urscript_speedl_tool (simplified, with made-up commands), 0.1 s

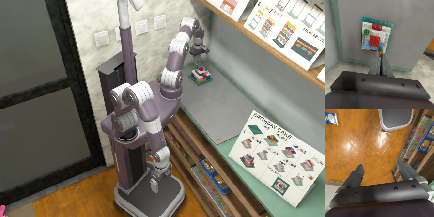R -25 1265 788, 0 100 0, 60 0 80, 94. L 213 1270 1741, 0 100 0, -87 1 -50, 8. Base. Camera 2231, -1 70 71, 100 2 0

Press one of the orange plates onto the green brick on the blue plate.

right: speedl(in_tool([0.000, 0.000, 0.000, 0.00, 0.00, 0.00]), a=5)
right: rq_move(0)
left: speedl(in_tool([-0.003, 0.003, 0.019, 0.00, 0.00, 0.00]), a=5)
left: rq_move(254)
set_base([0.000, 0.000, 0.00])
